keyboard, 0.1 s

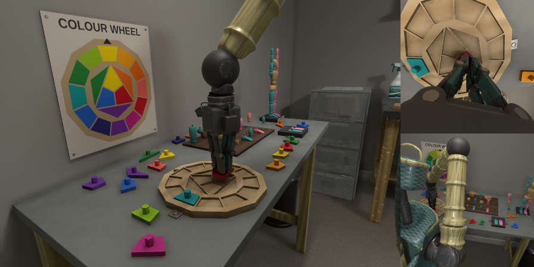R 45 238 554, 0 100 0, 91 0 42, 8. Base. Camera 297, -1 27 96, 100 4 0

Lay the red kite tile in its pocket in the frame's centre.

> f3 w1 x8
